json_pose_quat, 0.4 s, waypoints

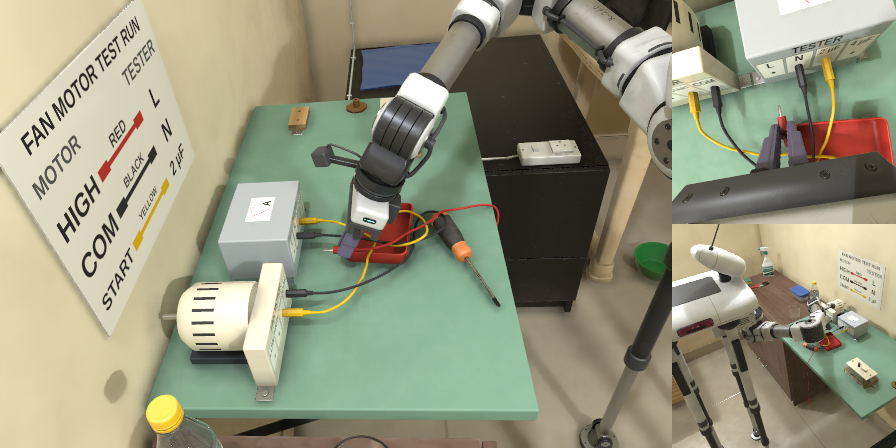R 699 6 911, 42 3 -91, 5 -100 0, 10. Base. Camera 573 607 1485, 17 -74 -65, -99 -12 -11
{"arm": {"position": [0.699, 0.006, 0.911], "rotation": [0.008, -0.977, -0.026, -0.214], "gripper": 0.010}, "base": [0.000, 0.000, 0.000]}

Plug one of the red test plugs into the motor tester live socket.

{"arm": {"position": [0.699, 0.007, 0.911], "gripper": 0.000}}
